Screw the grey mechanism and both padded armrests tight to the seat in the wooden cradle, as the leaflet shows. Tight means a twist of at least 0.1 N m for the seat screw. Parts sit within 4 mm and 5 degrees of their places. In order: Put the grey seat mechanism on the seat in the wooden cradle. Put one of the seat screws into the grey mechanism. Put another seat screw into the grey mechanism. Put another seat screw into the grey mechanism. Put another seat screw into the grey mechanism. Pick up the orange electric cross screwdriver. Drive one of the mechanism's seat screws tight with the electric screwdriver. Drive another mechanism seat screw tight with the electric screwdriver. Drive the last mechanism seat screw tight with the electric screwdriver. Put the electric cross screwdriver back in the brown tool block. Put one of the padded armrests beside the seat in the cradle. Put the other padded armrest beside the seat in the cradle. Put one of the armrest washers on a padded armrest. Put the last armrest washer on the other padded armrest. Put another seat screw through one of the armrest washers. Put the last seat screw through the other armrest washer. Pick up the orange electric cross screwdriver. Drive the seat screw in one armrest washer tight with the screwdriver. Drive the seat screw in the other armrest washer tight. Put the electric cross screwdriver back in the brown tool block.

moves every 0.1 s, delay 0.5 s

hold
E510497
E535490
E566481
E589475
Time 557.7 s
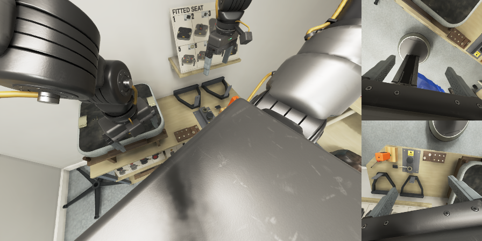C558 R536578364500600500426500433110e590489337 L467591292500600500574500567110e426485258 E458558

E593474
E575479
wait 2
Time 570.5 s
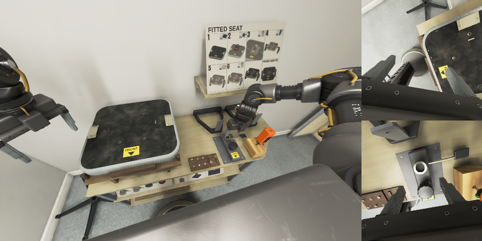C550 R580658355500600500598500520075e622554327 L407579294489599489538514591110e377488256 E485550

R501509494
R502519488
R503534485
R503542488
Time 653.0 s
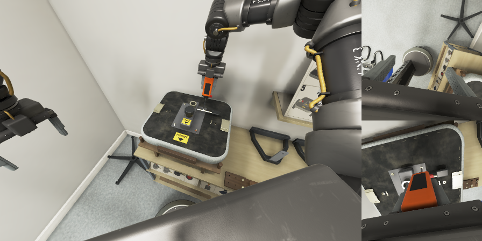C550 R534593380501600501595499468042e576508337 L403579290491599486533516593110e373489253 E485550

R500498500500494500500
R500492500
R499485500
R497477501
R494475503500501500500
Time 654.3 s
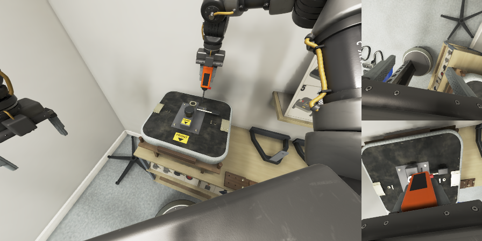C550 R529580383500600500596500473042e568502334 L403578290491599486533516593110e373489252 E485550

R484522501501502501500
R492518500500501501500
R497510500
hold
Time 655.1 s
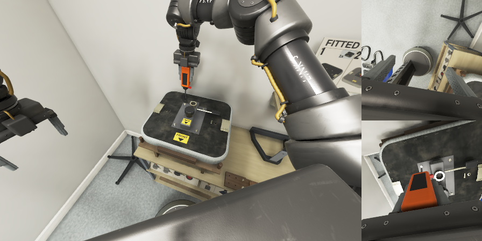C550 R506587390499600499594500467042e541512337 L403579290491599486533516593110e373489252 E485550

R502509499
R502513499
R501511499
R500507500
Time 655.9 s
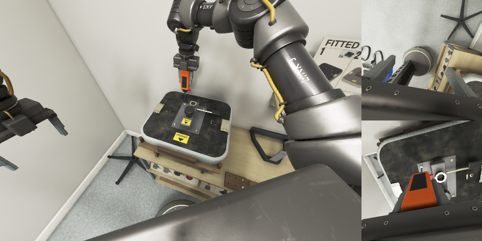C550 R506591390499600499594500467042e542515338 L403579290491599486533516593110e373489252 E485550

hold
hold
hold
hold
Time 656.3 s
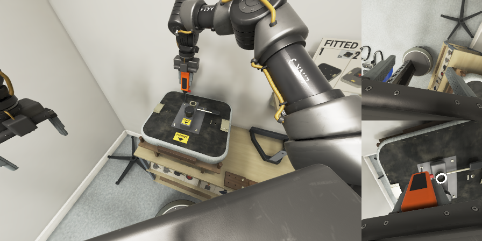C550 R506592391499600500594501467042e543515339 L403579290491599486533516593110e373489253 E485550

hold
hold
R500506500
hold
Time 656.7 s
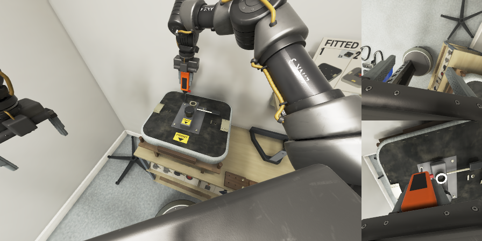C550 R506592391499600500594501467042e543515339 L403579290491599486533516593110e373489253 E485550

hold
R500506500
R500507500
hold
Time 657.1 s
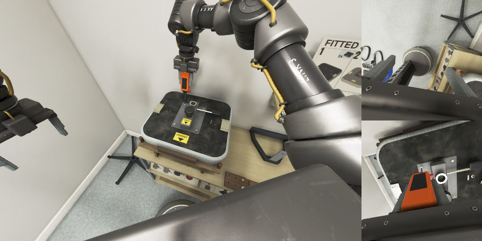C550 R506592391499600500594501467042e543515339 L403579290491599486533516593110e373489253 E485550

R501506500
hold
R500506500
R500506500
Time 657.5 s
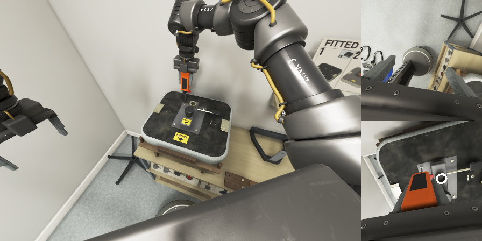C550 R506592391499600500594501467042e543515339 L403579290491599486533516593110e373489253 E485550

hold
R500507500
hold
hold
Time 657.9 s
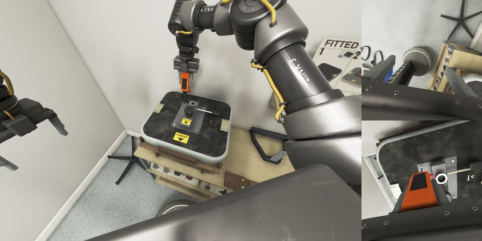C550 R506592391499600500594501467042e543515339 L403579290491599486533516593110e373489253 E485550

hold
hold
hold
hold
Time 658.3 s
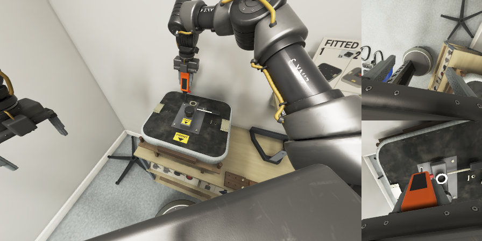C550 R506593391499600500594501467042e543516339 L403579290491599486533516593110e373489253 E485550

R501507500
hold
hold
R501506500
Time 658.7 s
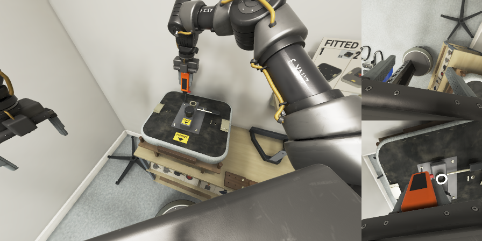C550 R506593391500600500595500469042e543516339 L403579290491599486533516593110e373489253 E485550

hold
hold
hold
R500504500499499500500
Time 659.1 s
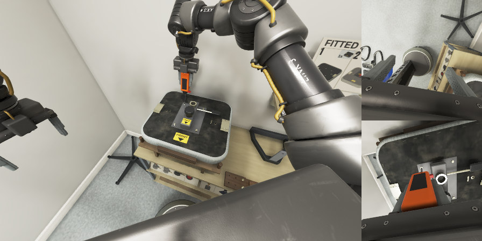C550 R506593391500600500595500469042e543515339 L403579290491599486533516593110e373489253 E485550

R500502500499496500500
R500501500499494500500
R501498500499494500500
R500492500
R500486499
R499482495
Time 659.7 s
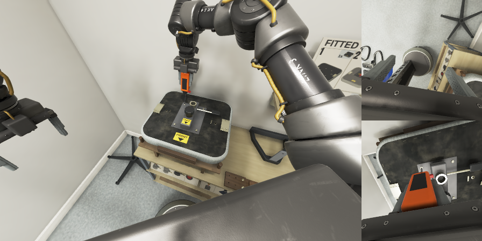C550 R506593390499600500595501469042e543515339 L403579290491599486533516593110e373489253 E485550

R497484489500501500500
R492487477500502500500
R488489466500502500500e515481494
R483491454500502499500e517479492
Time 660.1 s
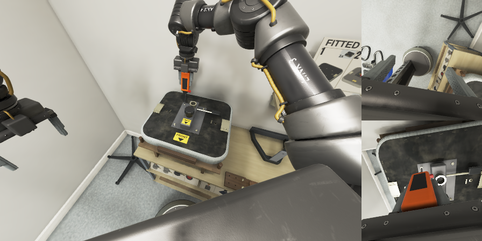C550 R506592390499600499597501476042e542515338 L403579290491599486533517593110e373489252 E485550

R481492447499503500500e515481492
R479495443499504500500e511484492
R480499445499504500500e506486492
R483503453e501491495
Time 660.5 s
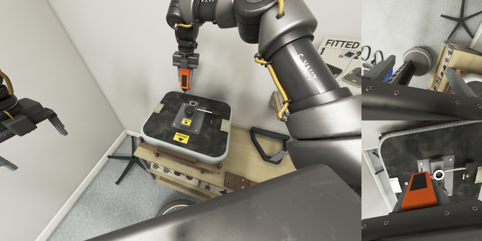C550 R505586386499600499597500474042e544510336 L403579290491599486533516593110e373489252 E485550

R487506462499502500500e500497498
R492508475499502500500
R496508484
R498505493
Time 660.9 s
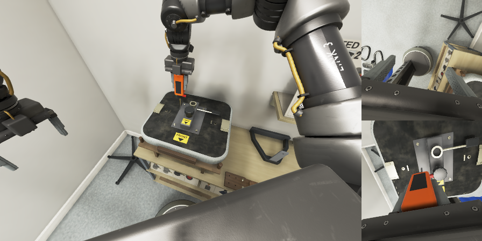C550 R498584367500600499596500471042e550503333 L403579290491599486533517593110e373489252 E485550

R499502497
hold
hold
hold
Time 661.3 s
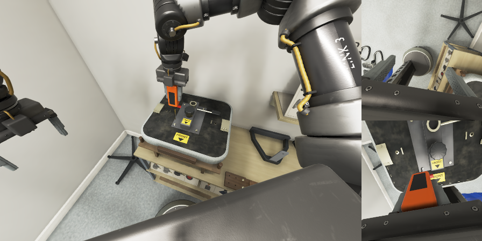C550 R492586352500600499595499467042e550501332 L403579290491599486533516593110e373489252 E485550

R500503500
R500510501
R500514501
R500511501
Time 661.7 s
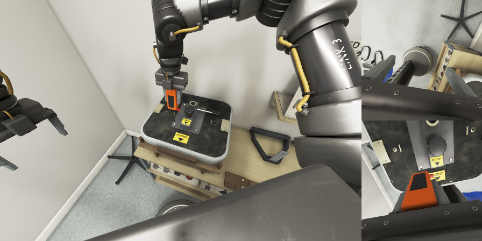C550 R492588350500600498594499467042e550502333 L403578290491599486533516593110e373489252 E485550

R500507500
R501507499
R501506499
hold
hold
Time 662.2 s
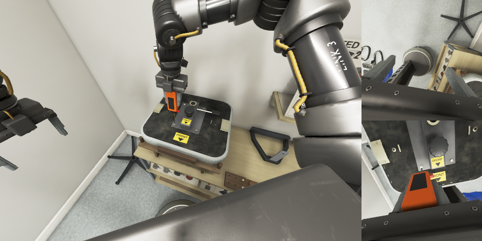C550 R492591350500600498594499467042e549504334 L403578290491599486533516593110e373489252 E485550

hold
hold
hold
hold
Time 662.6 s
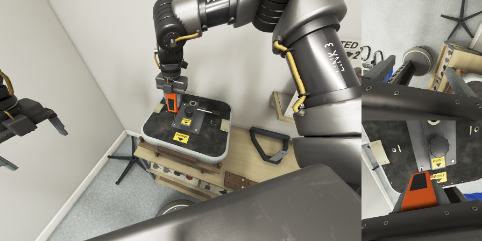C550 R492592351500600500594500467042e549505335 L403578290491599486533516593110e373489253 E485550

hold
hold
R500505500
hold
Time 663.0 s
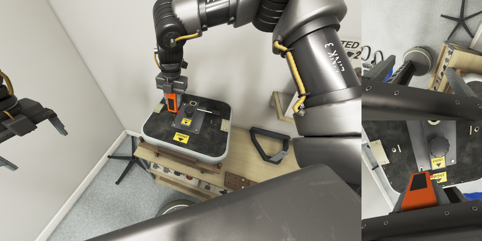C550 R492592351500600499594500467042e550505335 L403579290491599486533516593110e373489253 E485550

R500506500
hold
R501505500
hold
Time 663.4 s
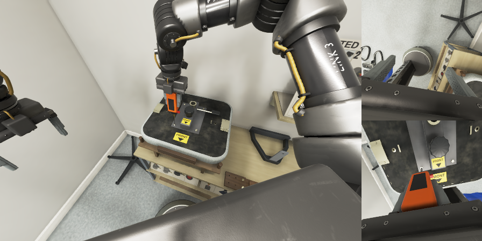C550 R492592351500600499594500467042e550505335 L403578290491599486533516593110e373489252 E485550

hold
R500505500
R500506500
hold
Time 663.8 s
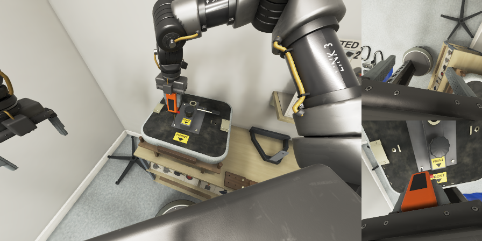C550 R492592351500600499594499467042e549505335 L403578290491599486533516593110e373489253 E485550

R501505500
hold
hold
R500505500
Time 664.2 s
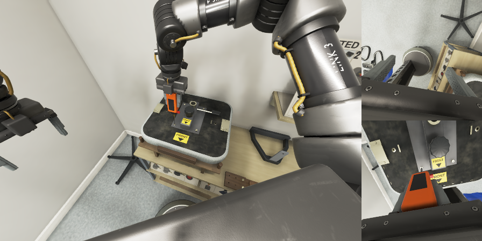C550 R492592351500600499594500467042e550505335 L403578290491599486533516593110e373489252 E485550

hold
R500506500
hold
R501505500
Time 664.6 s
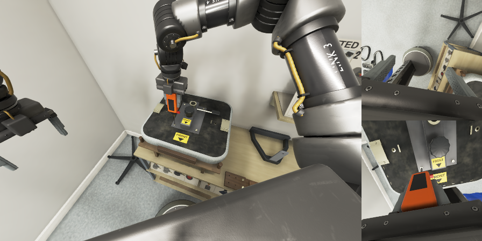C550 R492592351500600499594500467042e550505335 L403578290491599486533516593110e373489253 E485550

hold
hold
hold
hold
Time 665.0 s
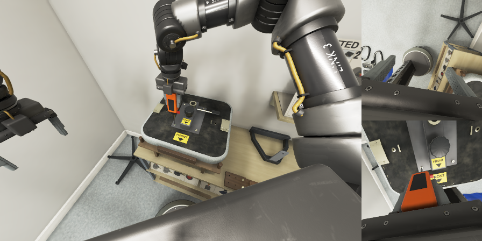C550 R492593351500600499595500468042e549505335 L403578290491599486533516593110e373489253 E485550

R500506500
hold
hold
R501504500499500500500
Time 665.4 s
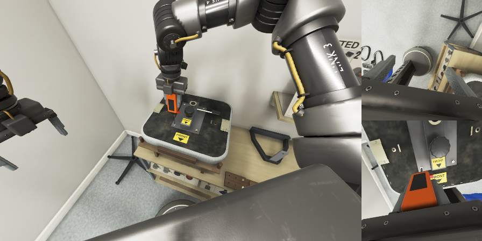C550 R492592351500600499595500469042e549505335 L403578290491599486533516593110e373489252 E485550

R501502500499497500500
R501500500499495500500
R500498500499494500500
R500492500
R501485499
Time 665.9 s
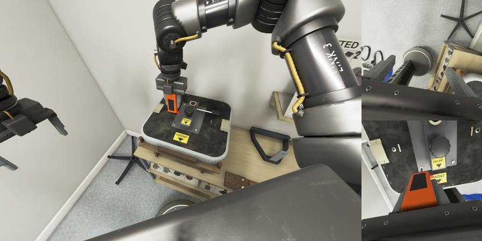C550 R492593351500600499595500469042e549505335 L403578290491599486533516593110e373489253 E485550

R503478498
R507475497501501500500
R515473494501502500500
R524474491500503500500
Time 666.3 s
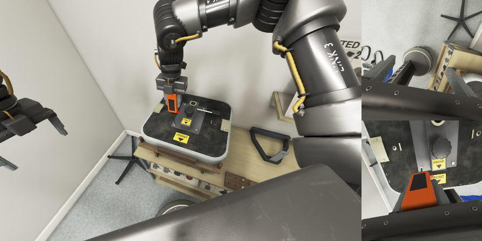C550 R492592350500600499597500474042e550505334 L403578290491599486533517593110e373489252 E485550

R535478487500503500500
R541485485500503500500e540483488
R543497484500503499500e540485488
R541507484500503499500e538493492
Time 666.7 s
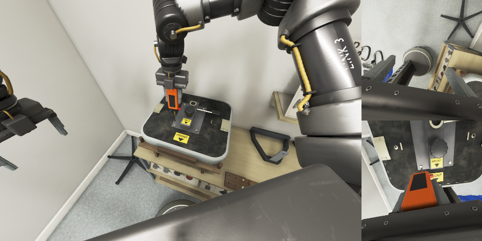C550 R493585350500600499597500475042e551501332 L403578290491599486533516593110e373489252 E485550

R533517487500503500500e532505500
R525522490500503500500
R515522495
R508518497
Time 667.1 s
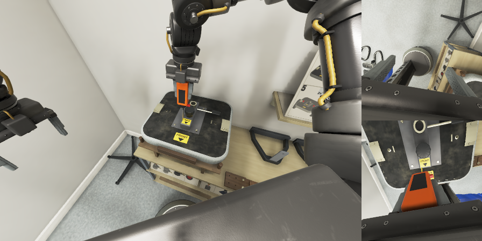C550 R505578346500600499596500472042e564495329 L403578290491599486533517593110e373489252 E485550

R503510498
R500502498500501500500
hold
hold
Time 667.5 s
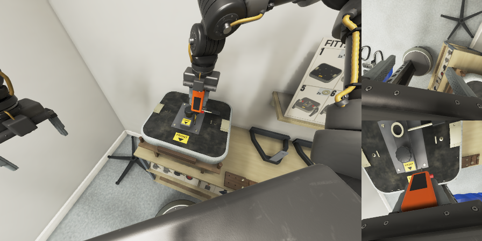C550 R518583341500600500595500468042e577495328 L403579290491599486533516593110e373489252 E485550

hold
R500503501
R500508501
R500511501
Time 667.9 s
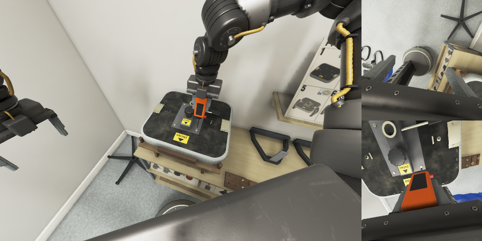C550 R520588340500600499594500467042e578498329 L403579290491599486533517593110e373489252 E485550

R500509500
R500507500
R500506500
R500507500
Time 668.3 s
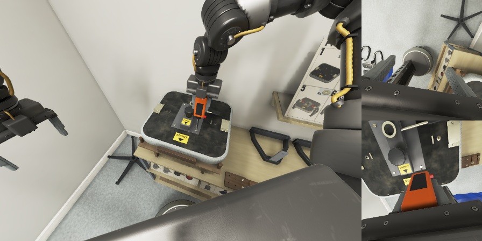C550 R520588340500600499594500466042e578499330 L403579290491599486533516593110e373489252 E485550

R500506500
hold
hold
R501505501
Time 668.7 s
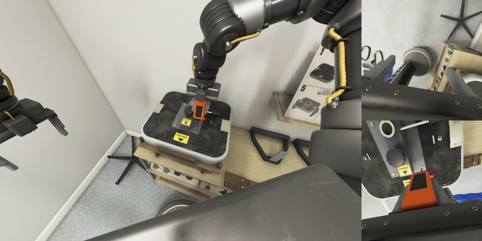C550 R520592340500600499594499466042e578501331 L403579290491599486533516593110e373489252 E485550

hold
hold
hold
hold
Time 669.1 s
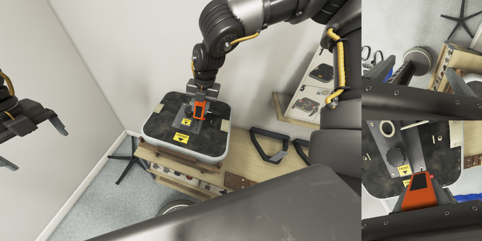C550 R520592340501600500594499466042e577501332 L403579290491599486533516593110e373490253 E485550

R500505500
hold
hold
hold
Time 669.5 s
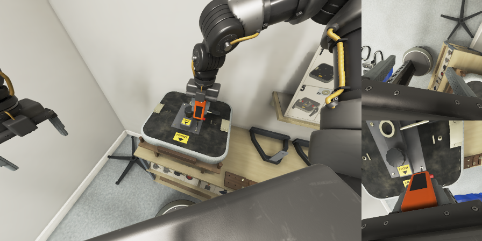C550 R520592340501600500594499466042e577501332 L403579290491599486533516593110e373489253 E485550

R501505500
hold
R501505500
hold
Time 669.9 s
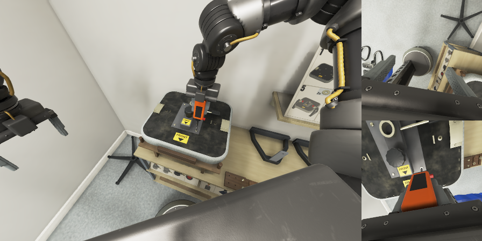C550 R520592340501600500594499466042e577501332 L403579290491599486533516593110e373489253 E485550

R500505500
hold
hold
hold
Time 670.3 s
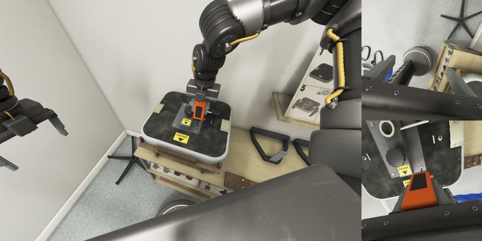C550 R520592340500600500594500466042e577501332 L403579290491599486533516593110e373489253 E485550

R501505500
hold
R501505500
hold
